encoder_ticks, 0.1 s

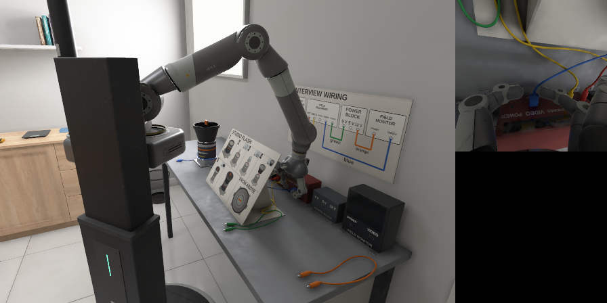R joints 57 57 5 93 2 38 -125, 445 -419 47, 13 14 -98, 61 77 19, 27, tips 0 -26 158, 30 125 157, 0 24 160, -30 126 156. Torso joints 874. Base. Camera -583 -602 579, 85 40 -33, 43 -90 1
2693,2695,2108,3109,2073,2482,622,27,0,-26,158,30,125,157,0,24,160,-30,126,156,874,0,0,2048

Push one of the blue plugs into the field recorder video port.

2680,2678,2065,3106,2044,2541,647,26,0,-26,157,30,125,157,0,24,161,-30,126,155,873,0,0,2048
